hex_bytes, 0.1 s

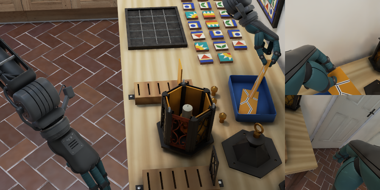R -125 747 511, 1 100 0, 77 -1 -63, 96, tips 15 -12 123, 21 106 124, 4 106 125, -13 107 122. L 398 781 975, -8 77 -63, -99 0 14, 0, tips 17 -51 120, 23 -65 126, 6 -65 125, -10 -43 56. Base. Camera 1752, 0 69 72, 100 0 0

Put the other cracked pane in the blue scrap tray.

8008008008008008000008008008008008008008008008008008008007F180180E81E8157EAFFF800800800800800800800800800800800800800800800
